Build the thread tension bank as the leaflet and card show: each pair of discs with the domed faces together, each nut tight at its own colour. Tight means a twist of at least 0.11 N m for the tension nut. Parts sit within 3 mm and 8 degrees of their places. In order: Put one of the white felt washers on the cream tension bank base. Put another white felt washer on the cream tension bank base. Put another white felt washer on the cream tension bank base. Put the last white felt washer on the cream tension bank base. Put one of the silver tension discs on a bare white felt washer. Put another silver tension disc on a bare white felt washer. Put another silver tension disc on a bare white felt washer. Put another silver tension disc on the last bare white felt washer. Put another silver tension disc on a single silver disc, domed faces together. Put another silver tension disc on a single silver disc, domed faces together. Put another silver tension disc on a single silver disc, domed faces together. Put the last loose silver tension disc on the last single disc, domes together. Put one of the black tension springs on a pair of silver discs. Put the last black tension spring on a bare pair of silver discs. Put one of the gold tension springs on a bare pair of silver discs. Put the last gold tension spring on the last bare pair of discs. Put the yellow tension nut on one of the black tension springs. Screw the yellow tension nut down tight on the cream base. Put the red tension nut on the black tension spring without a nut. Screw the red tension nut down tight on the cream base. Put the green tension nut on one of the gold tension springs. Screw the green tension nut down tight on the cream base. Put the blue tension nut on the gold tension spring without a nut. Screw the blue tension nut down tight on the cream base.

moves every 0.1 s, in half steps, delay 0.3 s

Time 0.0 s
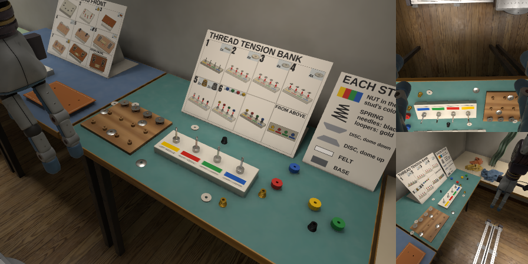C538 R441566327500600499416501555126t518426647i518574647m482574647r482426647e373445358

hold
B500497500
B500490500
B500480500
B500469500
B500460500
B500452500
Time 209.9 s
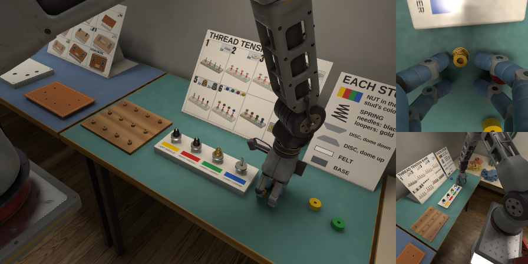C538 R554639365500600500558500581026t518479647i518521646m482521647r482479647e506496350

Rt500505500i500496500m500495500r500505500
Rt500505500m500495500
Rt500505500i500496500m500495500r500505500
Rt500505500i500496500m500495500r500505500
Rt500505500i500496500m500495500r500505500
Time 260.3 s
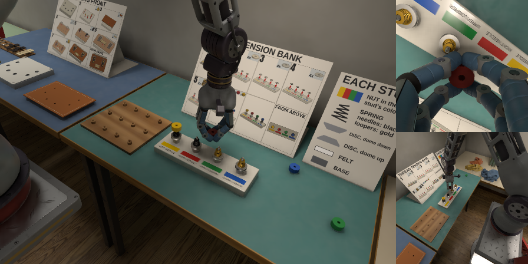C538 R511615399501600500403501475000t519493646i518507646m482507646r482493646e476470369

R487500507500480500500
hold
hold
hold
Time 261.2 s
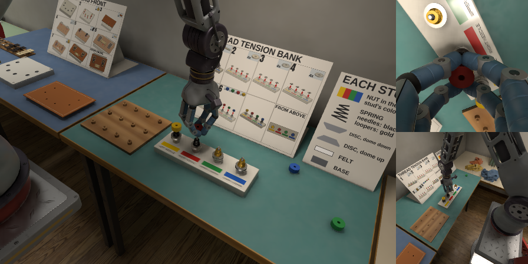C538 R506616402500600500412500453000t519493646i518507646m482507646r482493646e473470373

R500512500
R500508500
R500508500
R500508500
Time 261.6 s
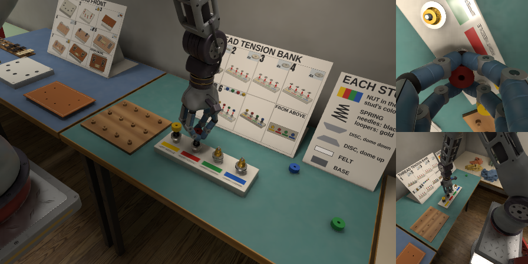C538 R506619402500600500412500453000t519493646i518507646m482507646r482493646e474472374

R500506500500508500500
R502502500500548500500
R502502500500594500500
R500502500500618500500
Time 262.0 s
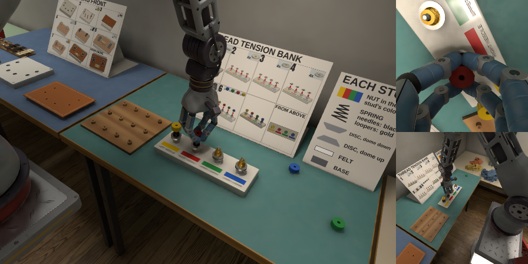C538 R506621402500600500411500455000t519494646i518507646m482507647r482493646e475473375

R500502500500624500500
R500502500498624500500
R500502500498624500500
R500502500500622500500
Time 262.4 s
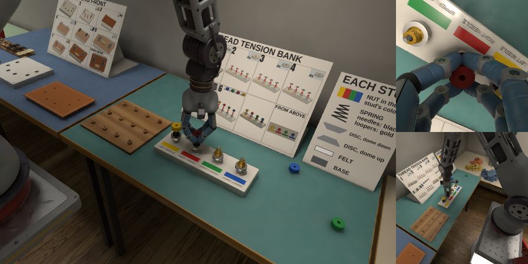C538 R506621402500600500404500529000t519494646i518507646m482507647r482494646e475473374

R500502500500622500500
R500502500498622500500
R500502500498622500500
R500502500500622500500
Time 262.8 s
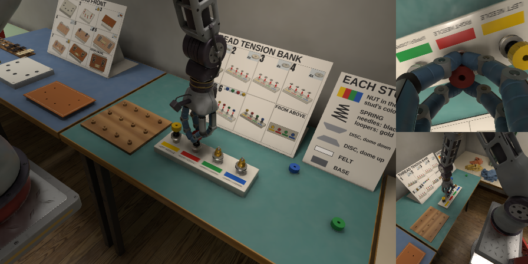C538 R506621402500600500463500593000t519494646i518507646m482507646r482494646e475473374

R500502500500624500500
R500502500498624500500
R500502502498622500500
R500502502500622500500
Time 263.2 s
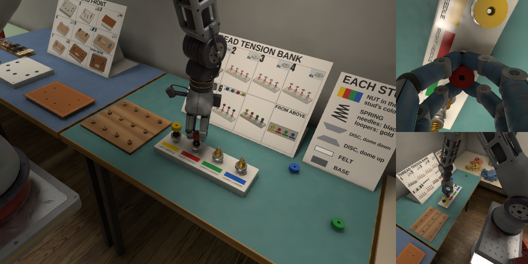C538 R506621402500600500549500587000t519493646i518507646m482507646r482493646e475473374

R500502502500622498500
R500500502498622498500
R500500502500622500500
R500502502500622500500
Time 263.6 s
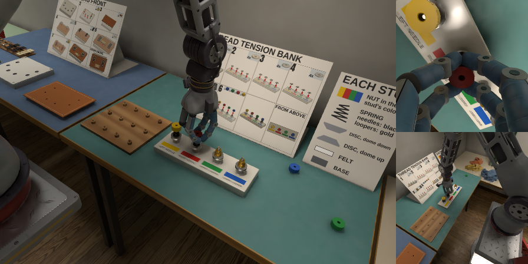C538 R506621402500600500596500527000t519493646i518507646m482507646r482493646e475473375

R500500502500622500500
R500500502498622500500
R502500502498624500500
R502500502498624500500
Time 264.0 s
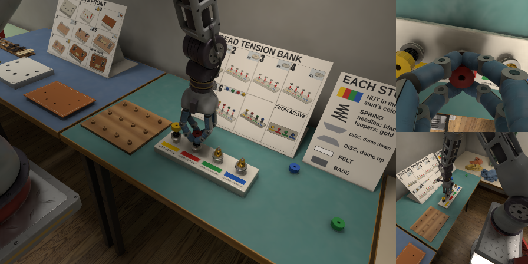C538 R506621402500600500582500443000t519494646i518507646m482507646r482494646e475473375

R500500502500622498500
R500500502500622498500
R502500502500614500500
R502500502500574500500
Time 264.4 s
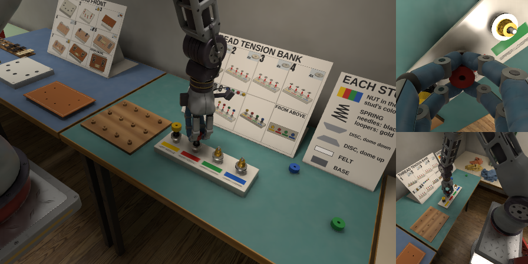C538 R506621402500600500496500400000t519494646i518507646m482508647r482494646e475473375

hold
R500500500500504500500
hold
hold
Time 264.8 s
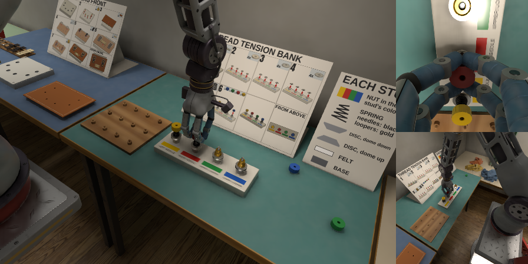C538 R506621402500600500444500417000t519494646i518507646m482508647r482494646e475473375

Rt499501499i500497498m500497498r500502498
Rt499494500i500504500m500504500r500495500
R502500502500498500500t499490500i500509500m500509500r500490500
R502500502500490500500t499490501i500510501m500510500r500490501
R500500500500450500500t500493501i500509501m500509501r500491501
R500500498500406500500t500498500r500497500
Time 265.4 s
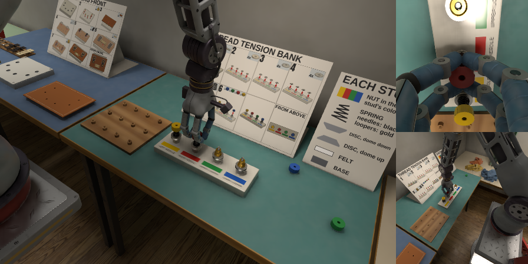C538 R506621402500600500445500417006t519489646i518510646m482510646r482490646e475473375

R500500500500382500500i500501500m500501500r500499500
R500500500500378500500m500499500r500501500
R498500500502378500500
R500500500502378502500i500499500
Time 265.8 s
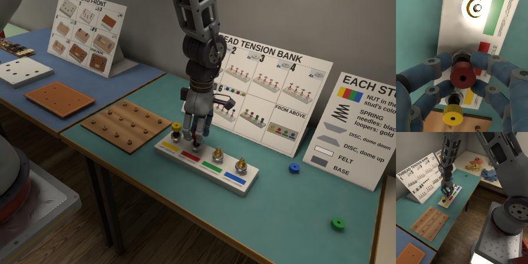C538 R506621402500600500487500401020t519483647i518518647m482518647r482482646e475473375

R500500500500378500500
R500500500500378500500
R498498500502378500500
R502500500502378502500
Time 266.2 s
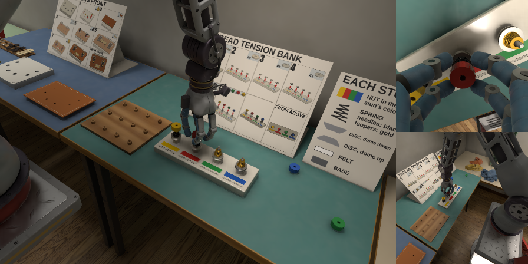C538 R506621402500600500569500428019t519483646i518518647m482517647r482483646e475473375

R500500500500378500500
R500500500500378500500
R500500500500378500500
R502500500502378500500
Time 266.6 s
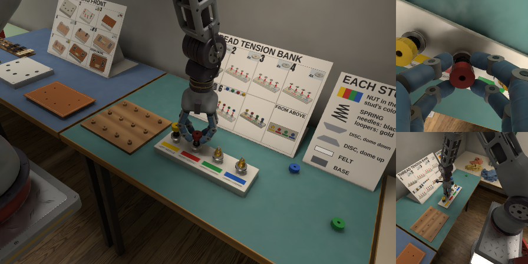C538 R506621402500600500600500508018t519483646i518517647m482517647r482483646e475473375

R500500500502378500500
R500500500500378500500
R500500500500378500500
R500500500500378502500
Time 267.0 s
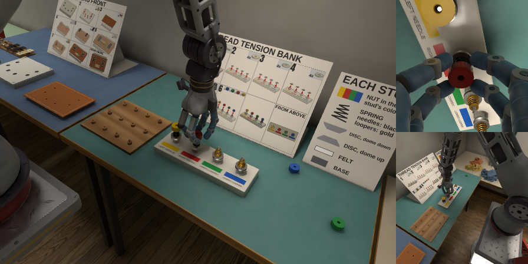C538 R506621402500600501557499582018t519483646i518517647m482517647r482483646e475473374

R500500500500378502500
R500500500500378500500
R500500500502378500500
R500500500502376500500
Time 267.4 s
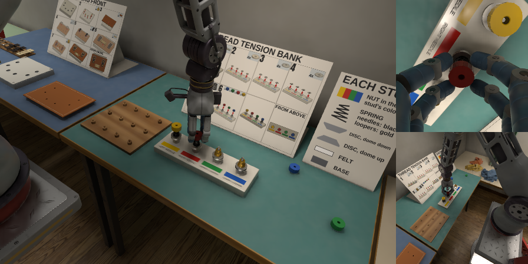C538 R506621402500600500472500596018t519483646i518517647m482517647r482483646e475473375

R500500500500376500500
R498498500500378500500t500501500i500498500m500498500r500501500
R500500500500378500500t500504500i500495500m500495500r500505500
R500500500502386500500i500495500m500495500
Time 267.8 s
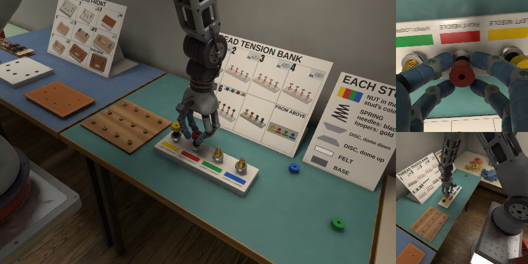C538 R506621402500600500407500538018t519483646i518517647m482517647r482483646e475473375

R500500500502428500500t500504500i500494500m500494500r500505500
R500500500500472500500t500504500i500494500m500494500r500505500
Rt500504500i500497499m500494499r500505500
Rt500504500i500500499m500494499r500505500
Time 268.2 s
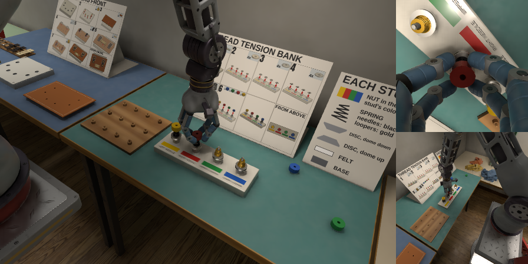C538 R506621402500600500411500455010t519487646i518513647m482512647r482488647e475473374

R500500500500510500500t500505500m500494499r500506500
R500500500500550500500t500505500
R500502500500594500500t500506499
R500502500500618500500t500506497i500490496m500490495r500510495
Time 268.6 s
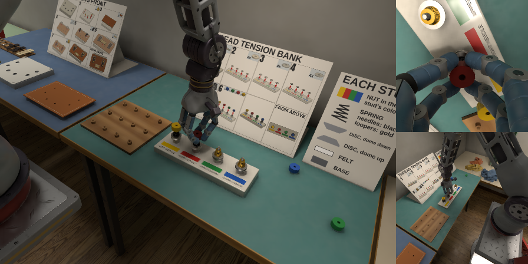C538 R506621402500600500412500453006t519490647i518512647m482509647r482491647e475473375

R500502500498622500500t499511493i500482492m500482490r500518490
R500502500498622500500t499517491i500474488m500474486r500525486
R500500500500622500500i500477489
R500500500500624500500
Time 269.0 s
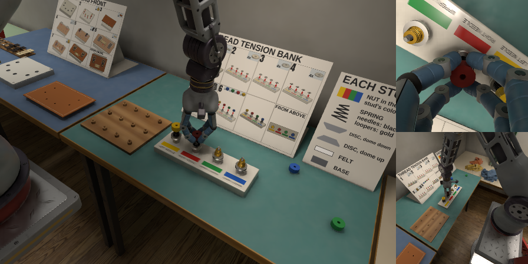C538 R506621402500600500404500529000t519494646i518510646m482507647r482494647e475473375

R500500500498624500500t499514493m500477487
R500500500498622500500
R500500500500622500500
R500500500500622500500
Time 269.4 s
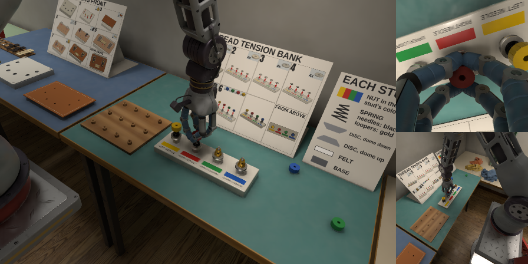C538 R506621402500600500453500588000t520495646i518507645m482505646r482494647e475474375

R500500500500624500500
R500500502498624500500
R500500502498622500500
R500500502500622500500
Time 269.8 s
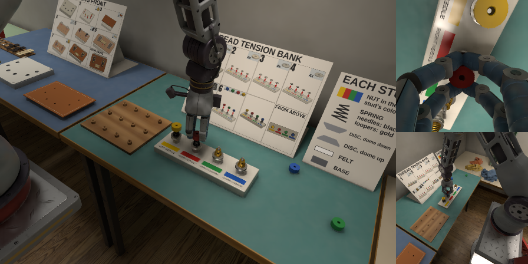C538 R506621402500600500549500587000t520495646i518507645m482505646r482494647e475474375

R498500500500622500500m500477487
R498500500500622500500
R500500502500622500500m500476487
R500500502500624500500
